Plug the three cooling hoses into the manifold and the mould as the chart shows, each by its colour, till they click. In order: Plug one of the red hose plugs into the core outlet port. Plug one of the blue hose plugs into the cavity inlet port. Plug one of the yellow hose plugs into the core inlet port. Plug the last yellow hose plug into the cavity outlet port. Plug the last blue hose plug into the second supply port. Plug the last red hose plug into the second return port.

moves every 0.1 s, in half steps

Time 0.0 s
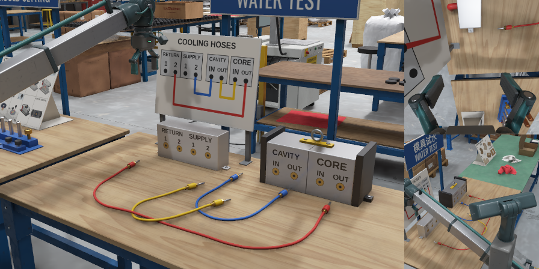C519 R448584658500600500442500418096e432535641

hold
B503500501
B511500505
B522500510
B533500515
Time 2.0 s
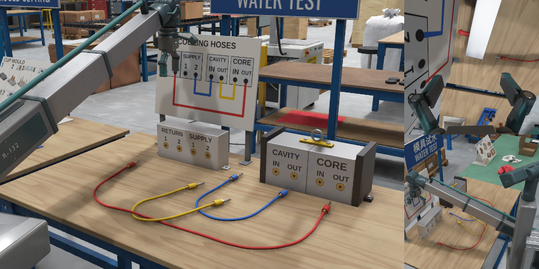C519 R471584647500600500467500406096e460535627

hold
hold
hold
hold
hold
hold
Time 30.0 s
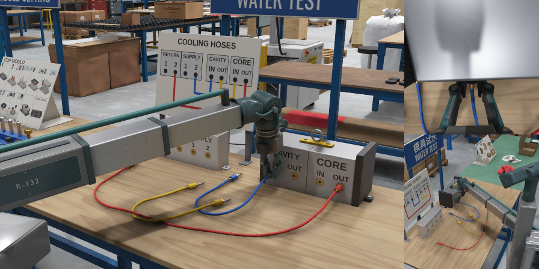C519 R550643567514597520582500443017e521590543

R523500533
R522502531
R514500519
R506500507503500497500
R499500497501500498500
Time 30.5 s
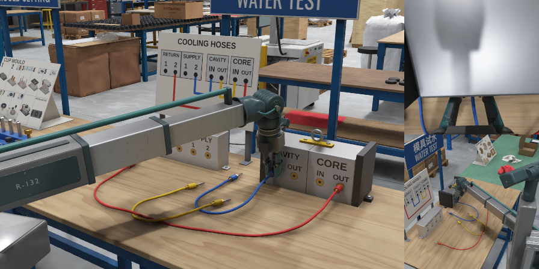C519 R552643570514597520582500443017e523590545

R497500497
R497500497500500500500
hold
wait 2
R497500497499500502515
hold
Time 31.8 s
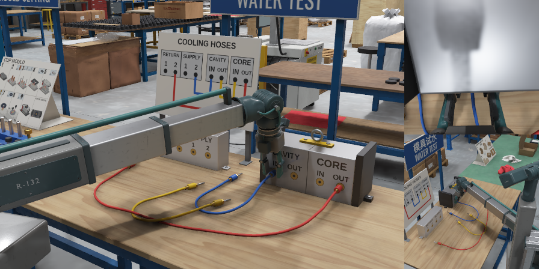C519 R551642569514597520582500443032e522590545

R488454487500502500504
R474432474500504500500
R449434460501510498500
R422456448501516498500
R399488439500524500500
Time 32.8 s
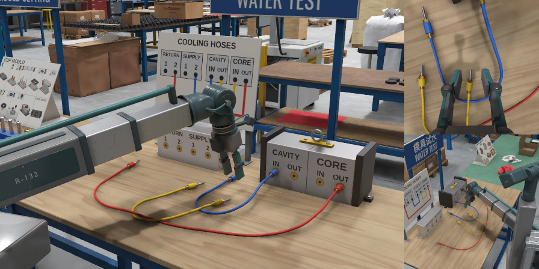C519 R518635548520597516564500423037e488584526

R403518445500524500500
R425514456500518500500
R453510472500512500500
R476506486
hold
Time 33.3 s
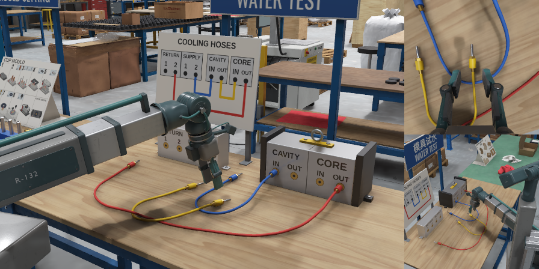C519 R505638540522597514555500416039e472586519

hold
hold
R504514502499498502500
R508532501498498506500
R513556505495498507500
R517572507495498507500
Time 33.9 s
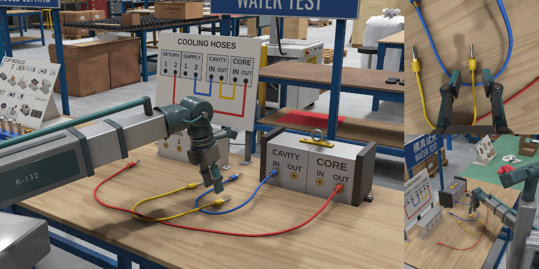C519 R506642541520597513555500417039e474590520

R516572509
R512558507
R507536503
hold
hold
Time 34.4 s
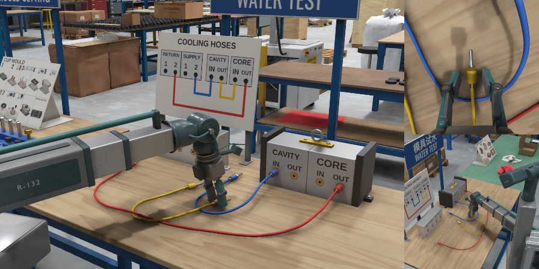C519 R508653542518598512556500417039e477599522

R500500500500500500461
hold
hold
hold
hold
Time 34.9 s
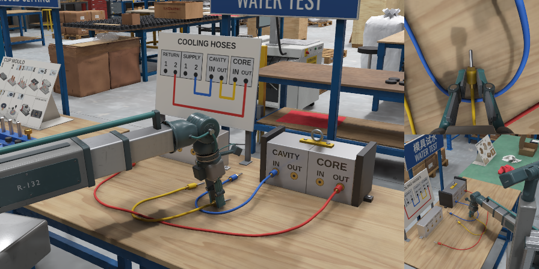C519 R508653542518598512556500417017e477599522

hold
hold
hold
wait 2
R500482500
R500460500
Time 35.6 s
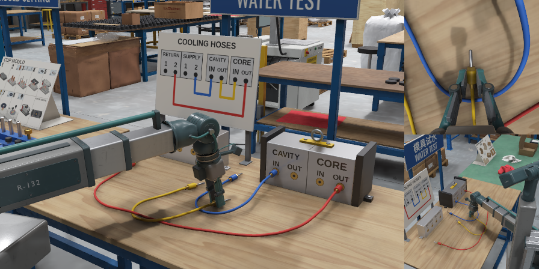C519 R508653542518598512556500417016e477598522

R504428500
R513404499500498500500
R543402496500492500500
R577414492500486500500
R610446491503482499500
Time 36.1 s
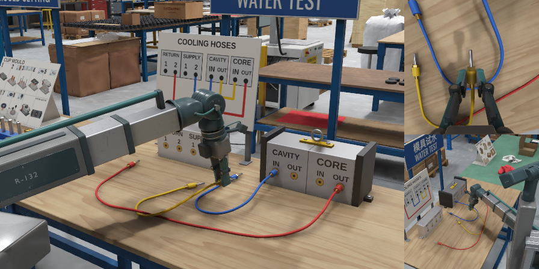C519 R514635541518598513559500419016e483584521

R632474489503478499500
R639492488503478497500
R643498487502476496500
R643500487502476496500
R643500487502476496500
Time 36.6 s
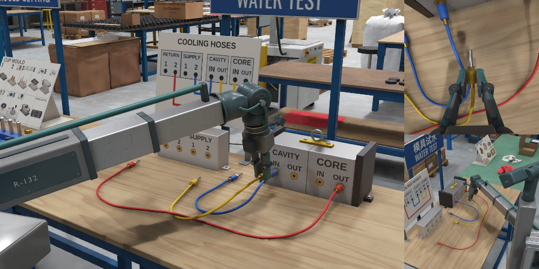C519 R543632539516597517571500430016e511580519

R641504488502478496500
R635510493503478497500
R615530499503482499500
R593548510501486498500
R560558516501492498500
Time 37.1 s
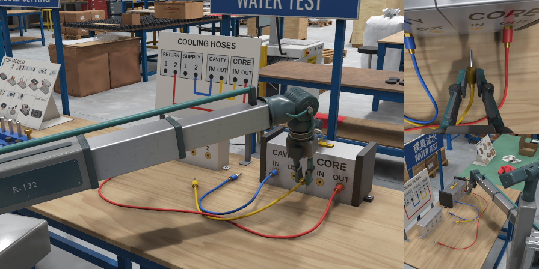C519 R569636538515597521581501441016e538584517

R534552516
R515534511
hold
R501506503
hold
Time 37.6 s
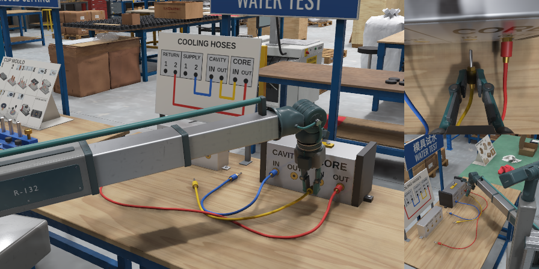C519 R574643540515597521582500442016e542590519

hold
R505498509
R512498518
R518498525
R521500528
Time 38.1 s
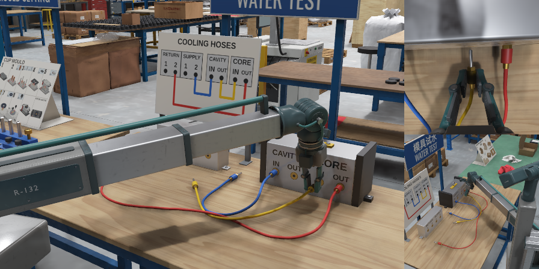C519 R576643543515597521582500442016e544590521

R521500528501500498500
R521500528
R519500527503500499500
R522500531
R523500533503500497500
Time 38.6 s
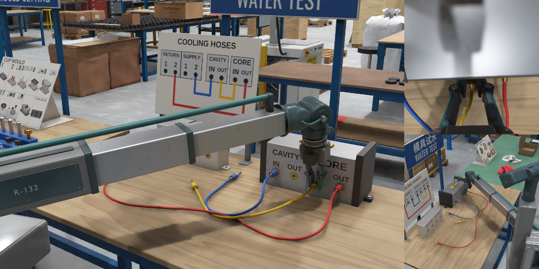C519 R579643547515597521582500442016e547590525

R525500534
hold
hold
R506500507503500499500
R499500497500500500500
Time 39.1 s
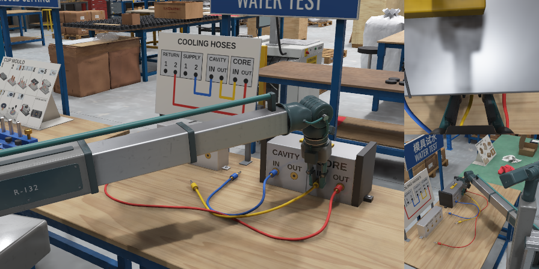C519 R580643549515597521582500442016e549590528

R497500497
hold
hold
R496500498499500502515
hold
hold
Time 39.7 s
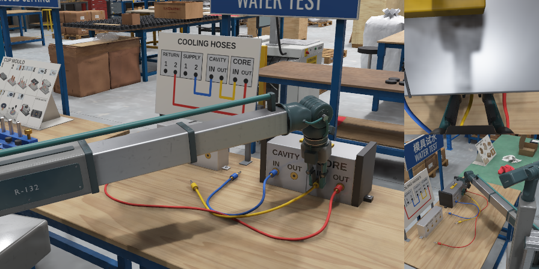C519 R580643549515597521582500442019e549590527

hold
hold
hold
R500496500
R497484497
R494466493500498500504
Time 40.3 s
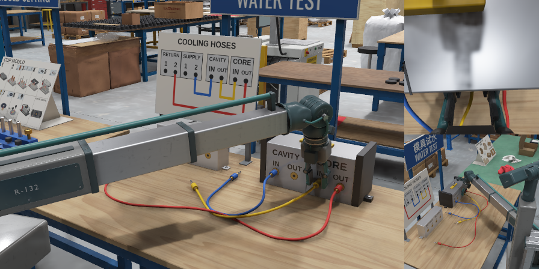C519 R580642549515597521582500442032e549589527

R479442489500496500500
R461428490500490500500
R426440500500482500500
R398466512500472500500
R376494523500464500500
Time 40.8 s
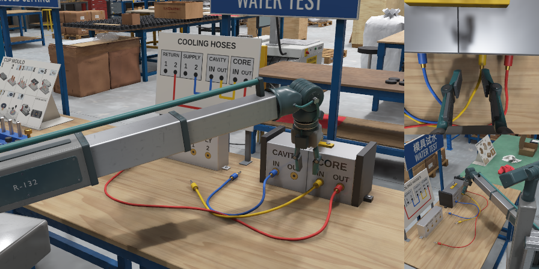C519 R572631548513597522585500448036e540579526

R369506529500460500500
R367510530500458500500
R366512532500458500500
R367514530500460500500
R366514532500460500503
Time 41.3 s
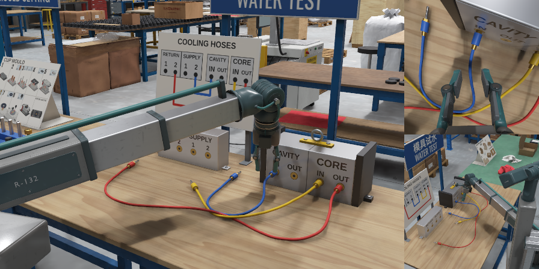C519 R541633555506597525597499477036e516581529

R367514530500460500500
R366512532501458503500
R367512530501460503500
R367512530499460502500
R371514529500462500500
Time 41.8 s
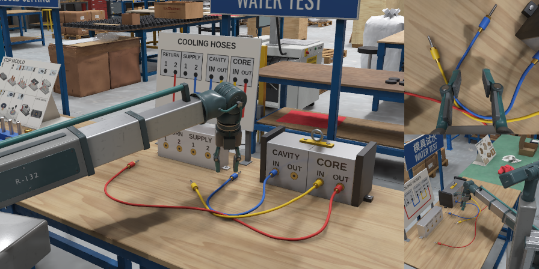C519 R516635560499597526600500504039e494584533

R381512527500464500500
R403510521502470501500
R429506514499478502500
R459504509499486502500
hold
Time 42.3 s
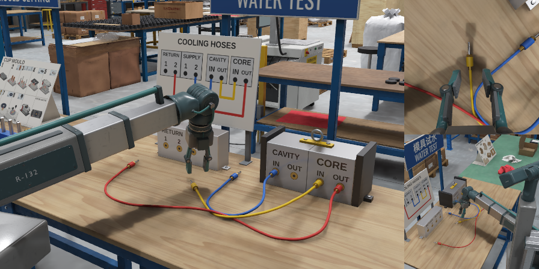C519 R494637565493597525596500527039e478586536

hold
hold
hold
R499516502
R498534506
R495558513500502500500
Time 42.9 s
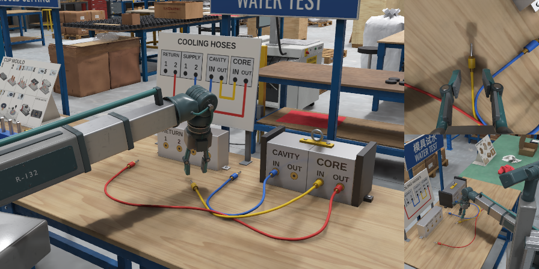C519 R493640566493597524596500528039e478588537

R495572517
R493572517
R497558514
R497536507
hold
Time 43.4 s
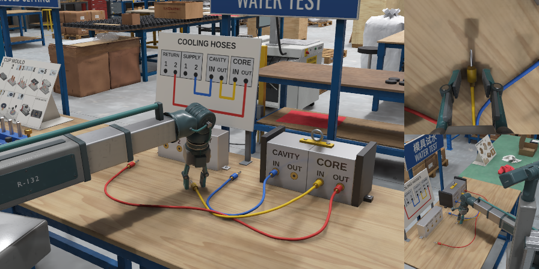C519 R492653569493597524596500527039e477599539

hold
R500500500501500498461
hold
hold
hold
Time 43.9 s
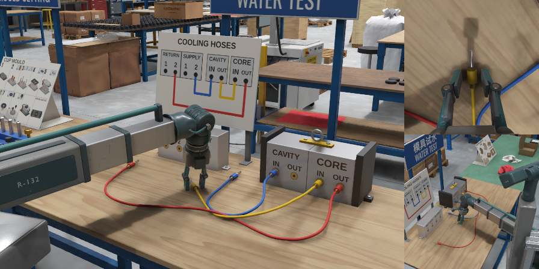C519 R492653569493597525596500527030e477599539

hold
hold
hold
hold
hold
hold
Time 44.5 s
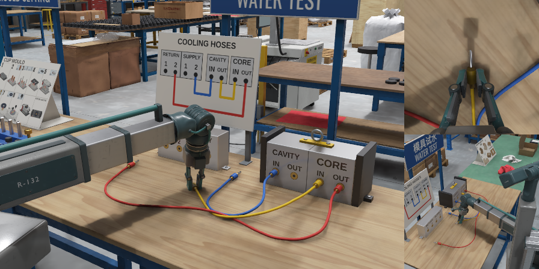C519 R492653569493597525596500527017e477599539

R500484500
R500466500
R502436501
R507414499499502502500
R527404492499510502500
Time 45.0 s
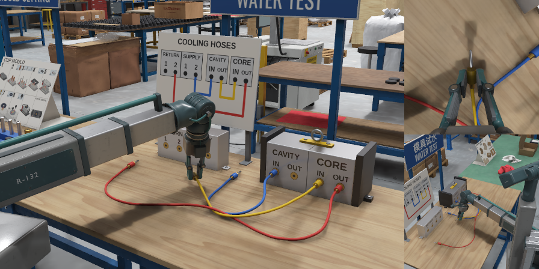C519 R493642569493597525596500526017e477592539

R550410484499520502500
R575436475500532500500
R593464469500538500500
R601488466500542500500
R605498465500542500500
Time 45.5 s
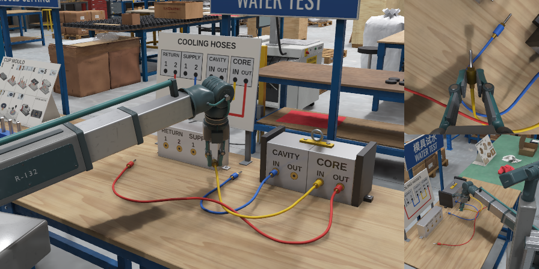C519 R510632563499597526600501503016e488581535

R603500464501542498500
R603500464501542498500
R604500463501542498500
R606500463498542499500
R606500463498542499500
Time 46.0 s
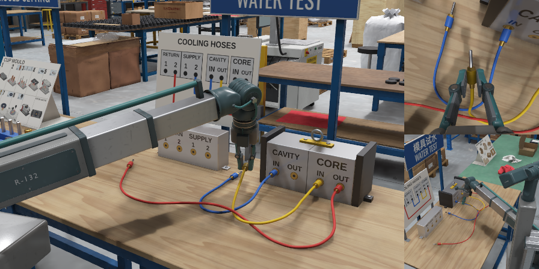C519 R532632556507597525596500472016e505581529

R605500465500542500500
R603504464500542500500
R601512470500540500500
R589532484498534499500
R570550498498524499500
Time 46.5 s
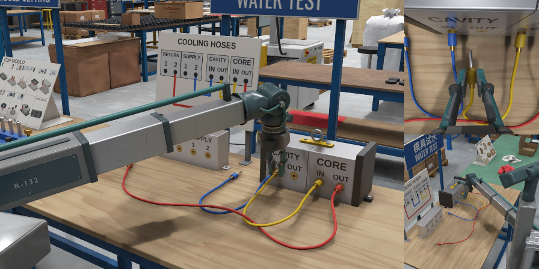C519 R552635550513597522584501446017e521582526

R546556508498514499500
R528550511
R511530509
R504514506
hold
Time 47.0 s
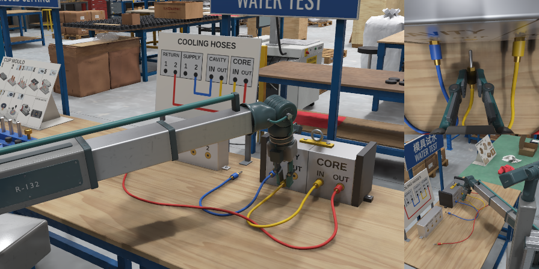C519 R557643552515597521582500443017e527590529

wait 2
R506500507
R513500516
R518500525500502500500
R521500528
R520500530
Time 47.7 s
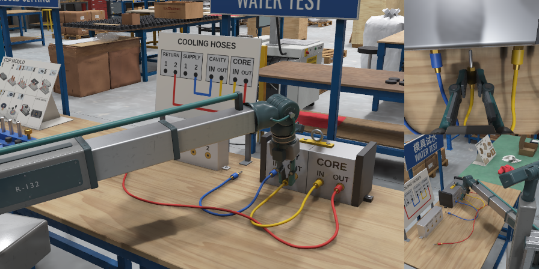C519 R560643555515597521582500442017e529590532

R520500530503500499500
R520502530
R520502530503500497500
R523500533
R525500534
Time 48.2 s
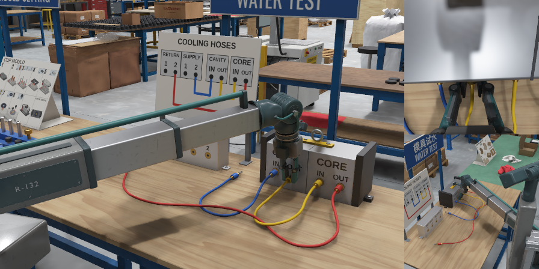C519 R563643559515597521581500442017e533590536

R524502531
R514500519
R506500507501500498500
R499500497500500500500
R498500495
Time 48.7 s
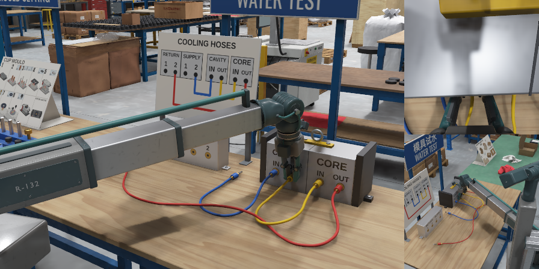C519 R564643561515597520581500442017e534590538

hold
hold
R496500498500500500515
hold
hold
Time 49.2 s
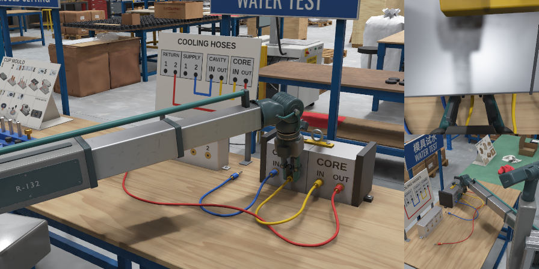C519 R564643561515597521581500442018e533590537

hold
R501498498
R500486496
R494468493499500502503
R481444492
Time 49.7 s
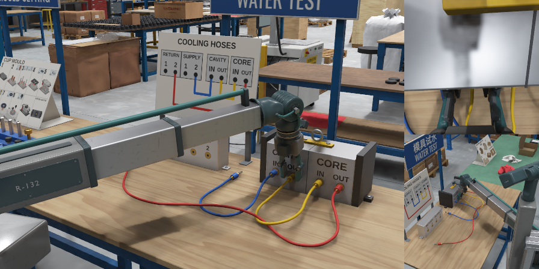C519 R563641560515597521581500442035e533588537

R466430499
R440444519
R415470543501500498500
R399500562
R393512571501500498503
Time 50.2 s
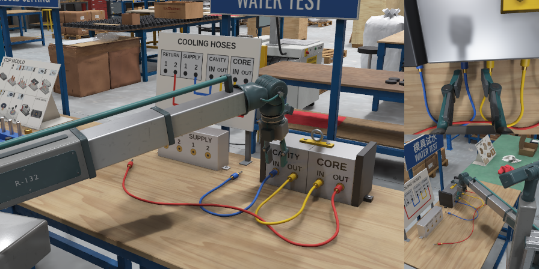C519 R551632565515597521581500442035e521580541

R393520571
R395522572
R398522569
R404520565
R422516552
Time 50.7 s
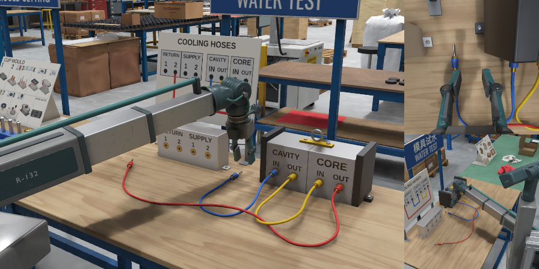C519 R529636580515597520581499442038e500584553

R444512537
R468506521
hold
hold
hold
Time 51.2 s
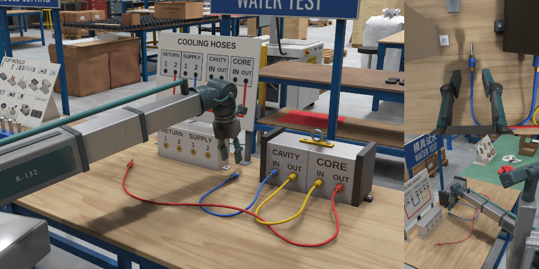C519 R521637585515597521581500442038e494586557

hold
R503516503
R506534507500502500500
R508558512500504500500
R512572513
R512570513
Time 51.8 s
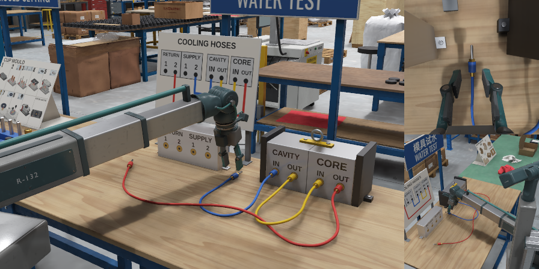C519 R522645587515597520580500441038e495592559

R509560510500502500500
R505536509
hold
hold
R500500500500500500462
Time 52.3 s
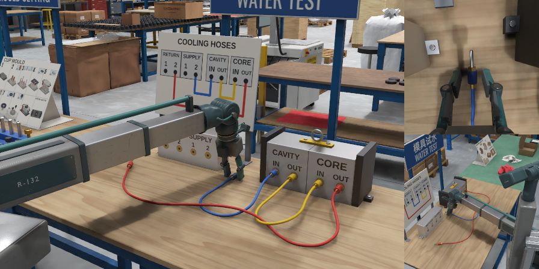C519 R524653588516597520580500440038e496599560

hold
hold
hold
hold
hold
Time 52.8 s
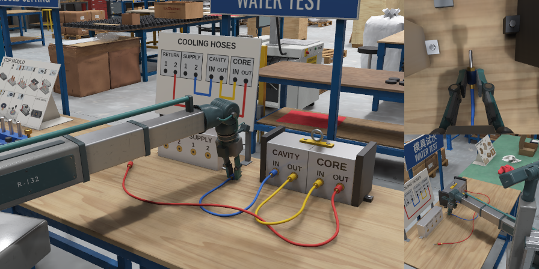C519 R524653588515597520580500440017e496599560

hold
hold
R495492491
R488480482
R476464464
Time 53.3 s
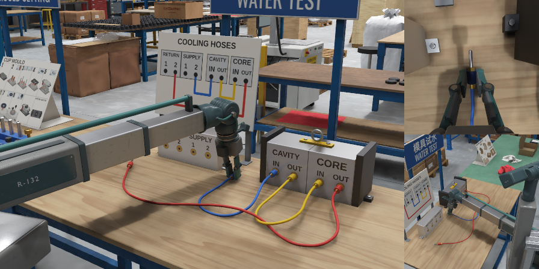C519 R523652587516597520580500440016e495598559

R464452457
R442454472
R425464499500498500500
R412478531500496500500
R409488549
